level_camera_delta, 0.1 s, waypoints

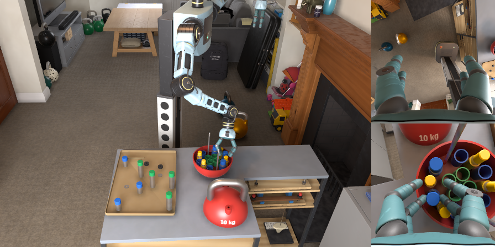R 226 1046 1279, -8 87 -48, -99 0 17, 38, tips 19 -27 131, 19 27 131, -19 19 132, -19 -20 131. L 453 552 1934, 0 100 0, -30 0 -96, 112, tips 19 66 131, 19 -66 131, -19 -66 131, -19 66 131. Base. Camera 1158, 1 56 83, 100 -2 0

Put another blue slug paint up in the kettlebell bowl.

R500501500500500500501t500500500i500500500m500499500r500501500 L500500499 B500500500
